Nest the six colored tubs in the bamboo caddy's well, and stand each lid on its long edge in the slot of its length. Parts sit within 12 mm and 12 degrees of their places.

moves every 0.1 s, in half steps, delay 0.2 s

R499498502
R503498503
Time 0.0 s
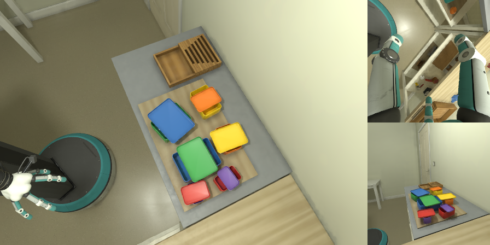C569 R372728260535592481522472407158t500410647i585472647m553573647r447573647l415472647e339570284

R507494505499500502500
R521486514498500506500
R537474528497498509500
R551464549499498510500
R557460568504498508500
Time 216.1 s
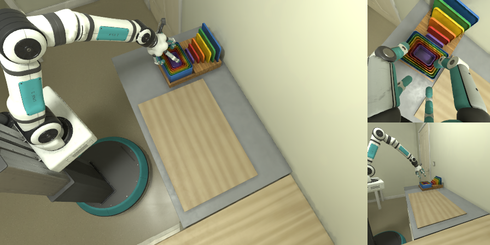C569 R485721426535587536522529407117t500426647i529491646m544561647r472541647l454484646e404609344

hold
hold
hold
hold
hold
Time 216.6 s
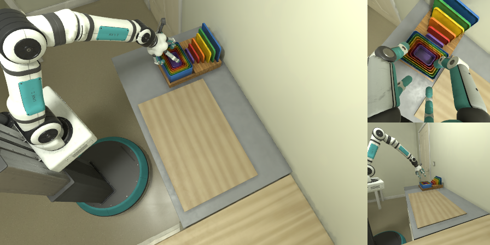C569 R485721426535587535522529407117t500426647i529491646m544561647r472541647l454484646e404609344

hold
hold
hold
hold
hold
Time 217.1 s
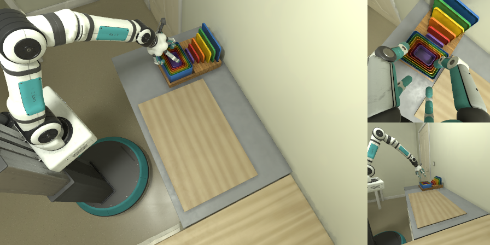C569 R485721426535587535522529407117t500426647i529491646m544561647r472541647l454484646e404609344

done
